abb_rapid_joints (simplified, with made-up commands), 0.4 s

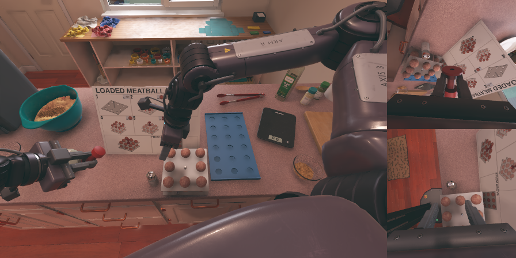R joints 106 44 -108 120 -57 11 -77, 412 -56 230, 1 37 -93, 91 -39 -15, 55. L joints 100 78 -108 128 -41 3 58, 454 155 243, 34 -56 -75, 94 23 26, 21. Torso joints 903. Base. Head -23 53. Camera 124 -29 692, 55 -24 -80, -40 -92 0
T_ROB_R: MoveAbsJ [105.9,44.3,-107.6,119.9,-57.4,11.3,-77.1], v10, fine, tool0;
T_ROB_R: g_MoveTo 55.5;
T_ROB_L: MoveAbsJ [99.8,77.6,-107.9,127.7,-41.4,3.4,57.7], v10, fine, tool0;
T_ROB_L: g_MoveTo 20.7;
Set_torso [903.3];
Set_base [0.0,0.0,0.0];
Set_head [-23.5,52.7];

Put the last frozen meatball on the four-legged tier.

T_ROB_R: MoveAbsJ [108.5,34.1,-105.6,103.3,-58.9,28.5,-93.0], v200, fine, tool0;
T_ROB_L: MoveAbsJ [91.6,71.0,-113.1,126.3,-19.7,2.8,64.6], v200, fine, tool0;
T_ROB_L: g_MoveTo 9.3;
Set_torso [901.3];
